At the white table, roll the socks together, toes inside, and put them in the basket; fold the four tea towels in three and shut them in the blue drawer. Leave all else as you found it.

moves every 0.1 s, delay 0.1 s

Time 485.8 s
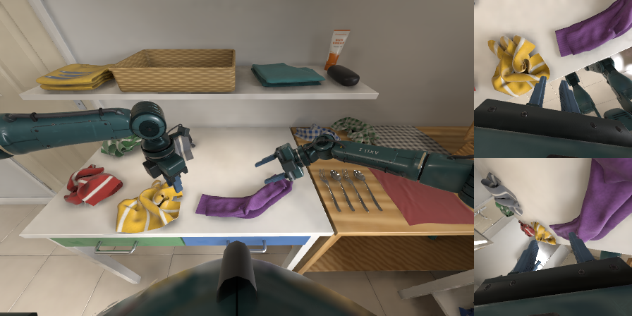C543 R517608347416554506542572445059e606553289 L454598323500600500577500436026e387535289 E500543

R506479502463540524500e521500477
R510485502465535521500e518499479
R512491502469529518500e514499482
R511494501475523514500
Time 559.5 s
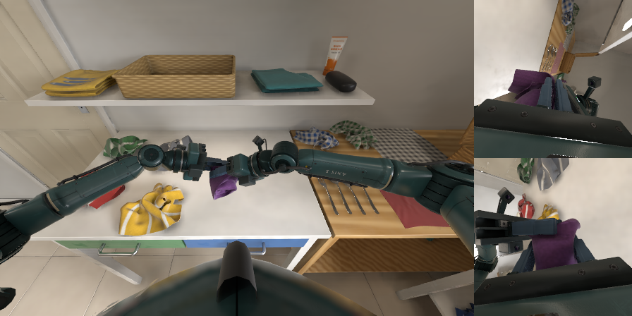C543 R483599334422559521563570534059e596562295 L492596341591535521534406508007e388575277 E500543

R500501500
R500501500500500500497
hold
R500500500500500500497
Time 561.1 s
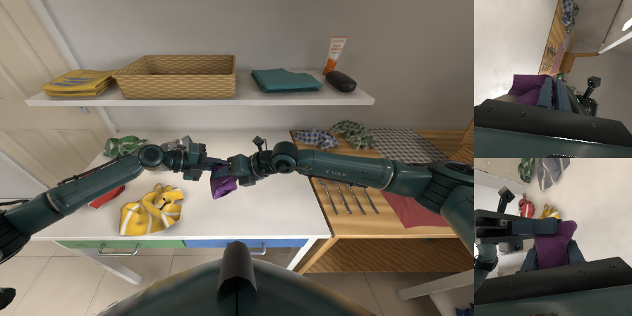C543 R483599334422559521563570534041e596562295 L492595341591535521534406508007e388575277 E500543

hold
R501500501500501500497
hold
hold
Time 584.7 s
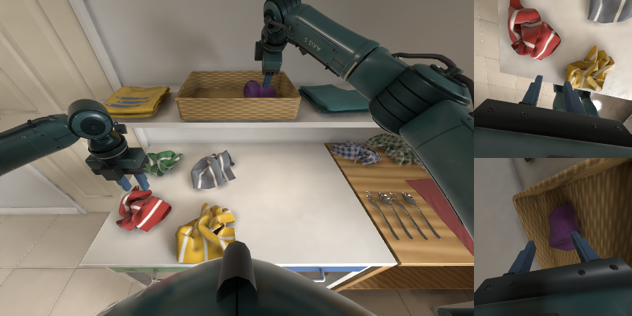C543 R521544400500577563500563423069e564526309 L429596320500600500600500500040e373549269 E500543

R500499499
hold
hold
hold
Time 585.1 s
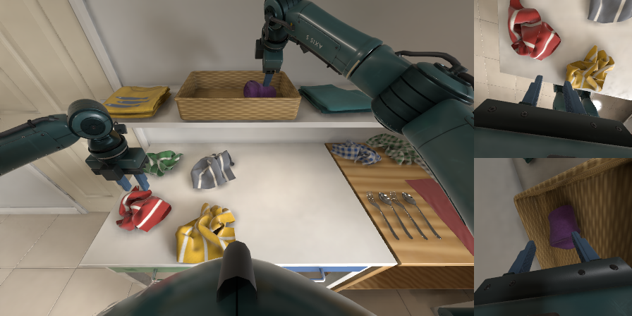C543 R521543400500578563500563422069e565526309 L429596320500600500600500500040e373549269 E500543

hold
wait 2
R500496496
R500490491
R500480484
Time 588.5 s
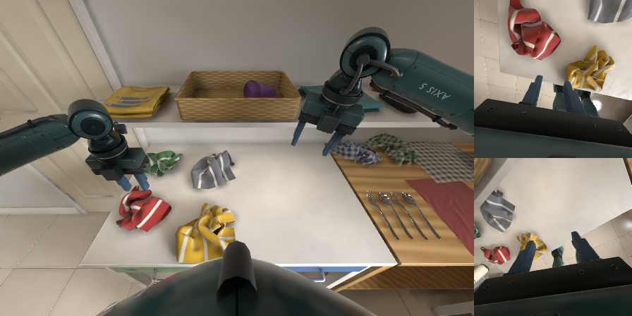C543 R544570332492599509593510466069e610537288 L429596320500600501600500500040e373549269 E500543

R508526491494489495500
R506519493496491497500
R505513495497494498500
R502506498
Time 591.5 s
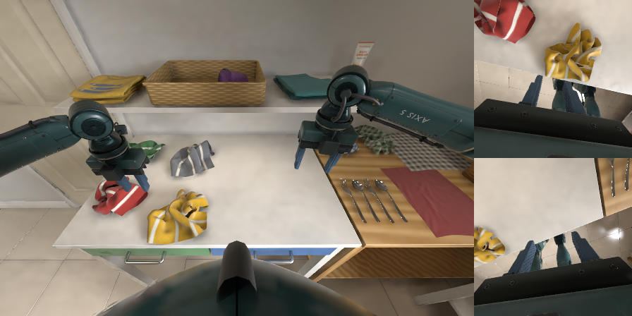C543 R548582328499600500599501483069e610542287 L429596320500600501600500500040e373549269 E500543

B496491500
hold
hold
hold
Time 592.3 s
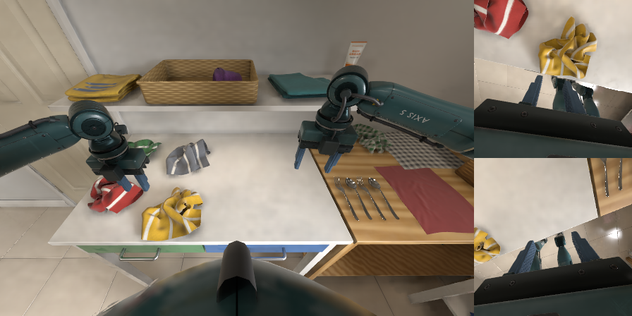C543 R548582328499600500599501483069e610542287 L429596320500600501600500500040e373549269 E500543

R481508500500489501500 L493501503500509500500
R474510500501486501496 L491501504500512500500
R468512500501483501500 L489501505500515500500
R466513501501482501497 L488501505500516500497
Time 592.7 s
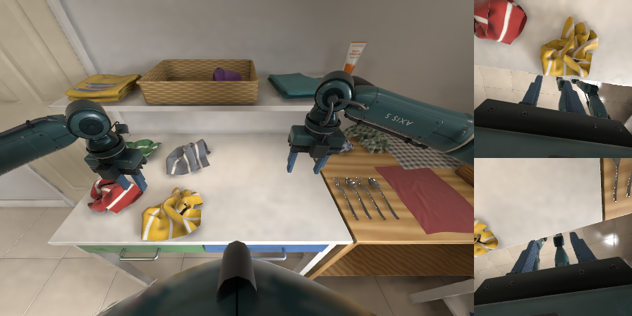C543 R541585327499600500600501496062e606543291 L426596321500600500599500489040e372549268 E500543

R466514501501482502500 L488501505500516500500
R466514500501482502496 L488500505500516501500
R466513500501481501500 L489500504500516501500
R466513501501481501497 L488501505500515500500
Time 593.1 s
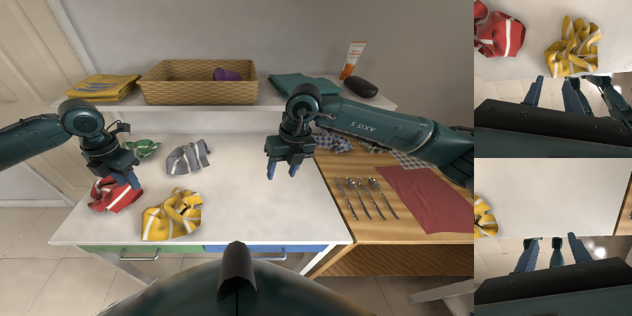C543 R527591328497600501597503523055e597546298 L421597323500600500594500466037e371548266 E500543

R466513501501482501500 L488501505500515500500
R466514500501482502496 L489501505500516500500
R466513500501482502500 L489500505500516500500
R466513500501481501497 L488501505500516500500
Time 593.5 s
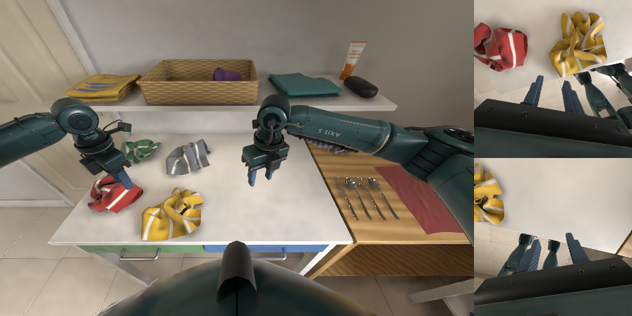C543 R512596328495600501588504548048e586549303 L416597325500600500584500445037e371548265 E500543

R466513500501482501500 L489501504500516500500
R466514500501482502500 L490502504500516500500
R468516500501482501500 L491502504500516501500
R469517501501481501496 L492503504500516501500
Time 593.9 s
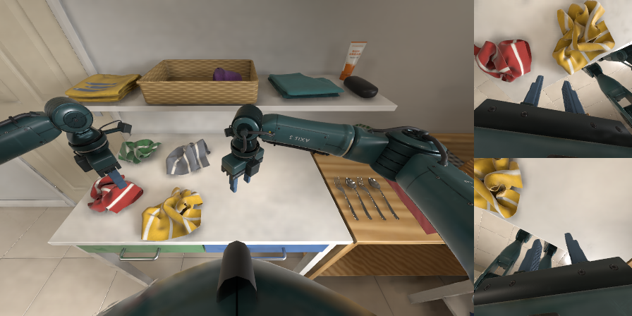C543 R498602328493600500571505570045e574552307 L412598327500600500568499427037e370548264 E500543

R469518501502482501500 L493504503500515500500
R469518500502482501500 L493504503500515500500
R469518500502482500500 L493504503500516500500
R469518501502481501496 L493504504500516500500
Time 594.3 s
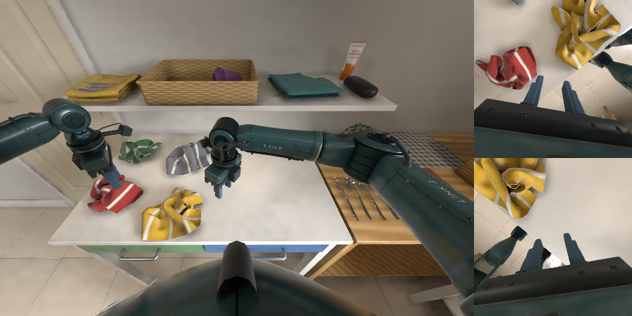C543 R485610328492600500550504586041e562555308 L408599328500600500550500414037e370548264 E500543

R469519500502481501500 L493504504500516500500
R469519500502482501500 L494503504500516500500
R469518500501482501500 L494503503500516500500
R470519501501482500500 L493503503501516500500e499496499
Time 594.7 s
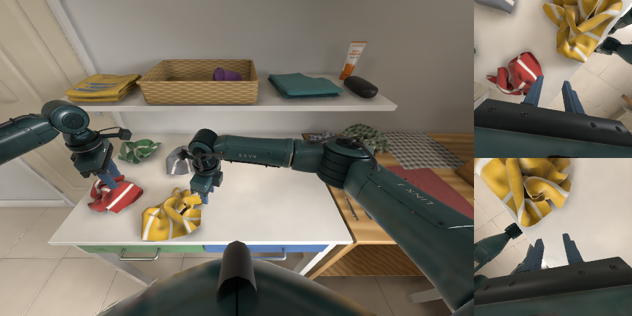C543 R472618328492600500525502597037e549558308 L406600330500600500528500404037e370548264 E500543

R478527501502485500500 L493504503501515500500
R487533500502489501500 L493503503500514500500
R494528500501494501500 L495502502500510500500
R496519500500496500500 L498501502500507500500
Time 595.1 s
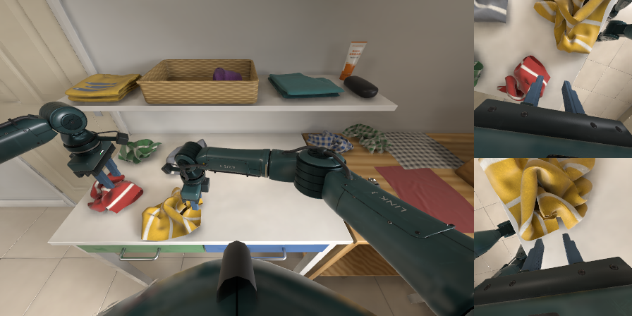C543 R462628328492600500503500600037e538562305 L403602331500600500507500400037e370547263 E500543

R498509500
L499500500
hold
L500500500
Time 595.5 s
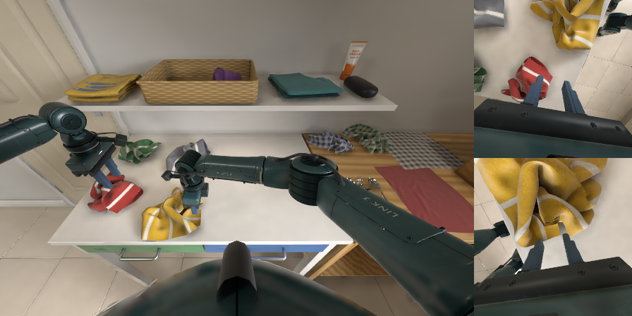C543 R461633328492600500500500600037e535564303 L402602332500600500500500400037e370547263 E500543

R500500500
R500502500
R500505500
R501509500
R501512500501500501500
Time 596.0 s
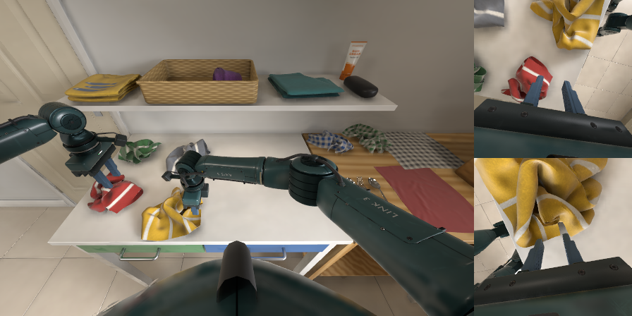C543 R461634328492600500500500600037e535565303 L402602332500600500500500400037e370547263 E500543

R500514500
R501515499
R500511499
R500507500
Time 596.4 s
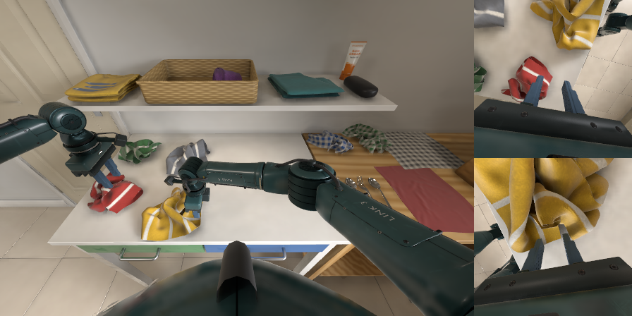C543 R461640328491600500500500600037e535568302 L402602332500600500501500400037e370547263 E500543

R500503500
hold
hold
R500501500
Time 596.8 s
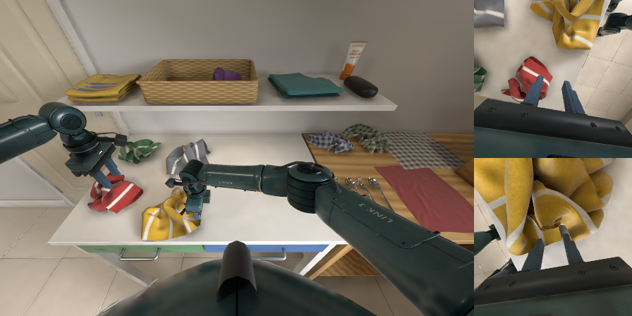C543 R461642328491600501500499600037e535568301 L402602332500600500500500400037e370547263 E500543

R500503500
R500506500
R500506500
R500506500500500500497
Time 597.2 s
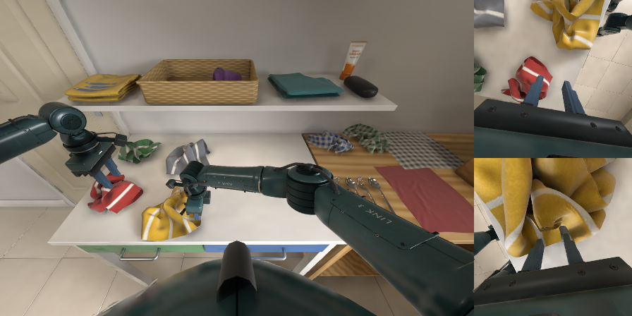C543 R461643328491600500500500600037e534569301 L402602332500600500501500400037e370547263 E500543

R500506500
R500500501
hold
hold
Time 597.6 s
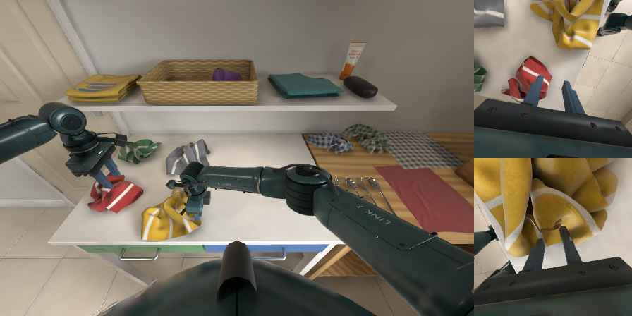C543 R461644328491600500500500600034e534569301 L402602332500600500501500400037e370547263 E500543

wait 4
R500501500
R500502500
hold
R500503500500500500493
hold
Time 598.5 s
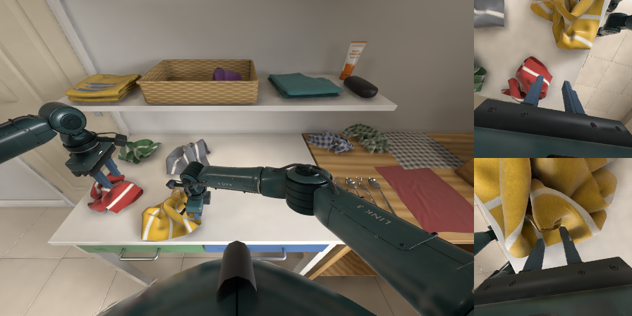C543 R461644328491600500500500600034e534569301 L402602332500600500501500400037e370547263 E500543

hold
hold
R500502501500500500495
hold
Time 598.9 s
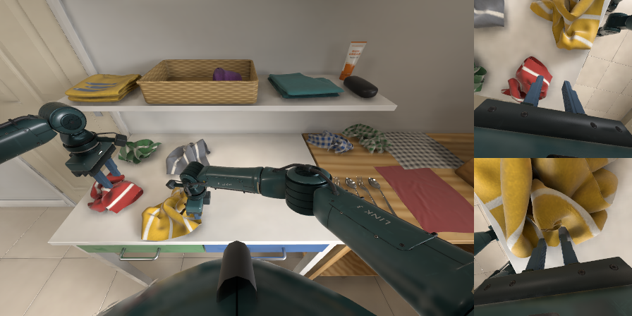C543 R461644328491600500500500600027e534569301 L402602332500600500501500400037e370547263 E500543

R500503501
hold
R501503501501500500493
hold
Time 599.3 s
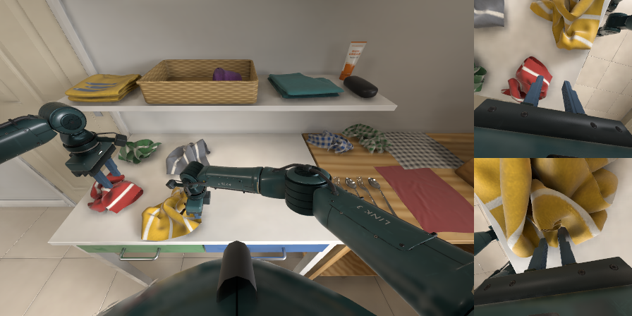C543 R461644328491600500500500600018e534569301 L402602332500600500501500400037e370547263 E500543

R501502501
hold
R501503501500500500495
hold
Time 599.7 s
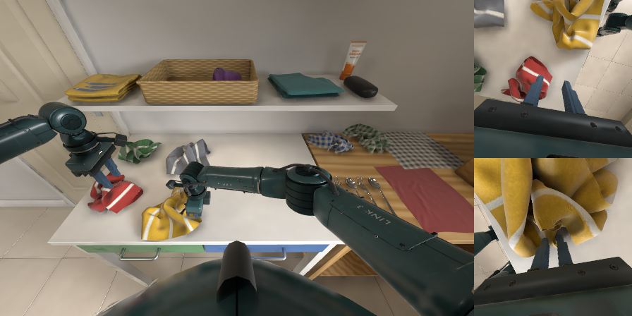C543 R461644328491600500500500600012e534569301 L402602332500600500501500400037e370547263 E500543

hold
hold
R501503501501500499496
hold
R500503501501500500504
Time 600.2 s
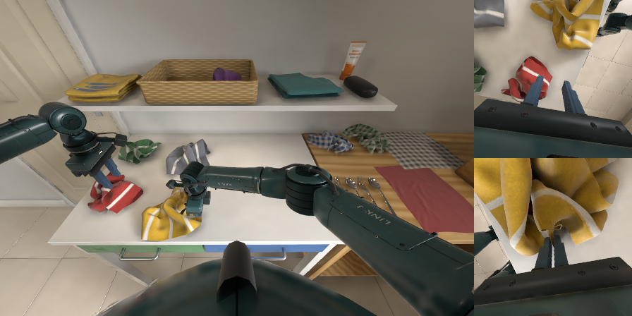C543 R461644328491600500500500600004e534569301 L402602332500600500501500400037e370547263 E500543

R500502501500500500500
R500503500500500500495
hold
hold
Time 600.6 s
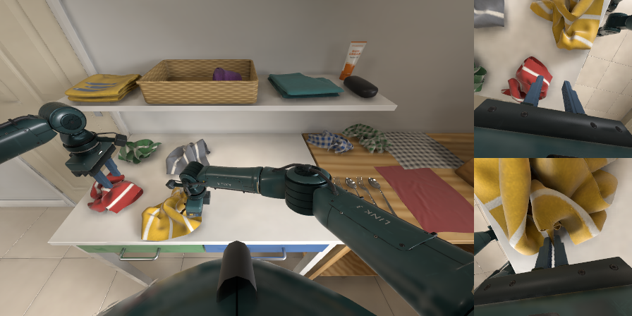C543 R461644328491600500500500600004e534569301 L402602332500600500501500400037e370547263 E500543

R501502500
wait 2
R504500500 L504500501
R507498499 L509500502
R513492499 L518500503
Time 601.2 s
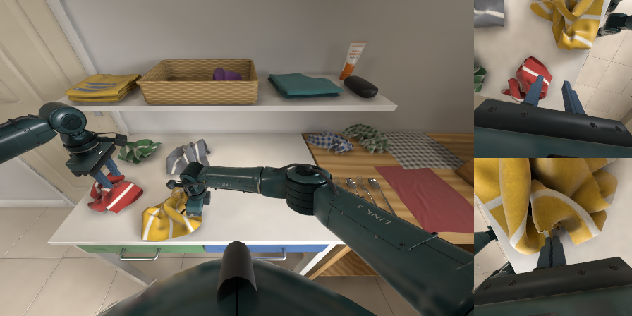C543 R462644328491600501500499600003e535569301 L402602332500600500501500400037e370548264 E500543

R517487499 L525500505
R521484499499500500500 L529500506
R523485498 L530500506
R526488498499500499500 L525501504
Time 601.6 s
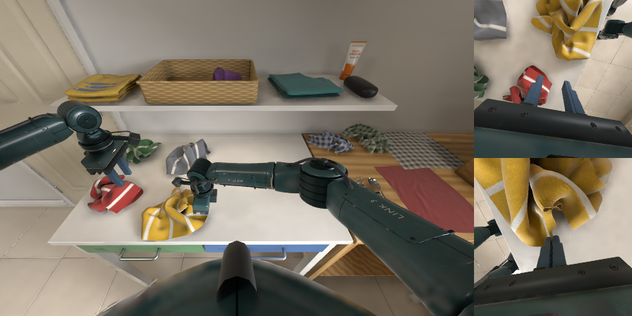C543 R468639327491600501500499600003e543567304 L412602333500600500501500400037e373549269 E500543

R529493498499500498500 L520501502
R531495499500500498500 L517502501
R532496498500500498500 L517502502
R532496498500500498500 L517502502
